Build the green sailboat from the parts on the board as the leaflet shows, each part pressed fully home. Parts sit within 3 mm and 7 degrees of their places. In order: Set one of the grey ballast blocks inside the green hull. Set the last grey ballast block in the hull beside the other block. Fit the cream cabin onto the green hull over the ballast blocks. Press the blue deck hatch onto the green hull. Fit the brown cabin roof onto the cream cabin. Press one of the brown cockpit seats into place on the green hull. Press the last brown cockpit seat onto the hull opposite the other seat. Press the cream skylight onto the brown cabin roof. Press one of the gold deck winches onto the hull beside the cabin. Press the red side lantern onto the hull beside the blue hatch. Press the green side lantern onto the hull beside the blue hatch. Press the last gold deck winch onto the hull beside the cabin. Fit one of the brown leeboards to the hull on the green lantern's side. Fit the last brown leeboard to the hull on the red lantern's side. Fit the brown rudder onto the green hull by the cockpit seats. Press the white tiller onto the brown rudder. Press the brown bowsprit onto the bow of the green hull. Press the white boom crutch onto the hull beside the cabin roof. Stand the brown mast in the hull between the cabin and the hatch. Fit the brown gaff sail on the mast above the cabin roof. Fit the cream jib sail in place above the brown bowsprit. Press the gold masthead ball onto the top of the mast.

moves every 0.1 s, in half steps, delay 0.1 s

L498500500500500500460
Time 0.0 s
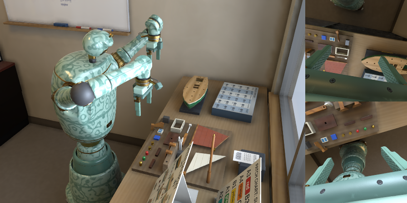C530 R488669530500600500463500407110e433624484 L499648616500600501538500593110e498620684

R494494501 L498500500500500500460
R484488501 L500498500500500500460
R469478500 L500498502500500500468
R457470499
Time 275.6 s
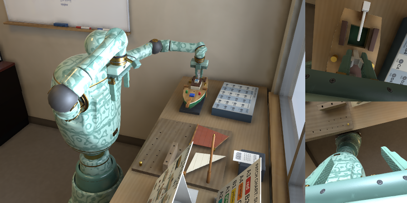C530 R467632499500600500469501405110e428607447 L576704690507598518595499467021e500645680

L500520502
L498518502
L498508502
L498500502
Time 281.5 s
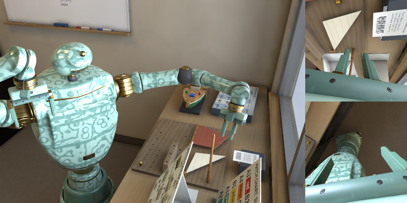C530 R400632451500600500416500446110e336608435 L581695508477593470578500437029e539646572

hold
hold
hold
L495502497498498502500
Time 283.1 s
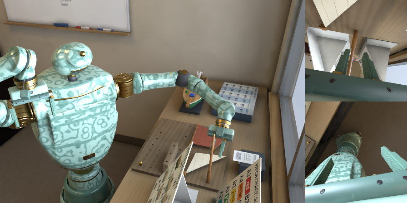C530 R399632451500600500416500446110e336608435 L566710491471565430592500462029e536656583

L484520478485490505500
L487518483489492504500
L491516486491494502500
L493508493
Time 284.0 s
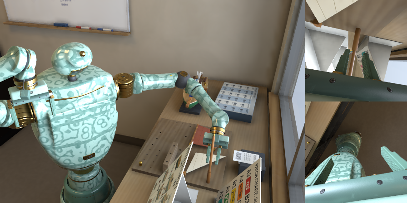C530 R399632451500600500416500446110e336608435 L563715486474557422595500468029e536658584

L488520477502502502500
L490522471
L488524467
L488522467
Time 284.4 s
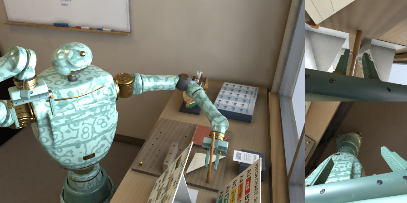C530 R399632451500600500416500446110e336608435 L560719481472557423594501467029e537659580

L490520471
L492516478
L497510487
L496506491
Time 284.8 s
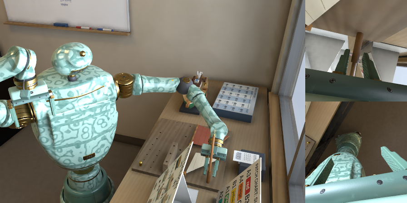C530 R399632451500600500416500446110e336608435 L558723476472557423594502466029e538661575

hold
hold
hold
L500500502500500500471
hold
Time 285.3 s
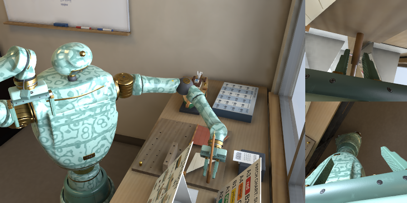C530 R399632451500600500416500446110e336608435 L558724475472557423594501467029e538662574

L500498500
hold
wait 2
L500498500500498498500
L498498500499496496500
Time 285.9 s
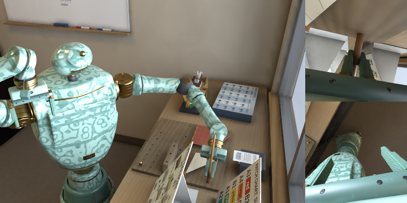C530 R399632451500600500416500446110e336608435 L558724475472557423594502467015e538662574

L498496500499496496500
L500492500
L500488500
L500488500
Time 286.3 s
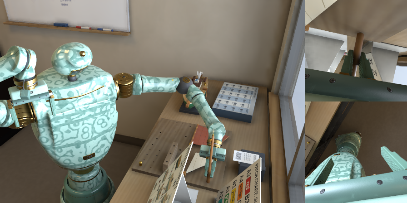C530 R399632451500600500416500446110e336608435 L558723475474558422595500469015e538661575

L500486502
L500486502
L500486500
L500490500
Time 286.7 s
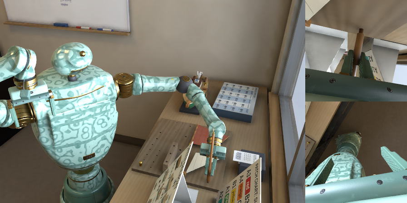C530 R399632451500600500416500446110e336608435 L558721475475558422595500469015e538660576

hold
hold
L502490502
L505480507
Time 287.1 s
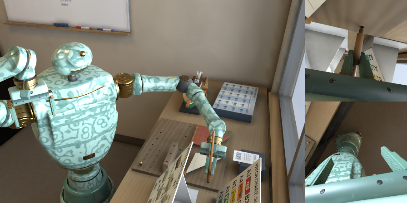C530 R399632451500600500416500446110e336608435 L558720475475558422595500469015e538660576

L510468512500502500500
L515462517500504500500
L524450523500506502500
L530444531500506502500
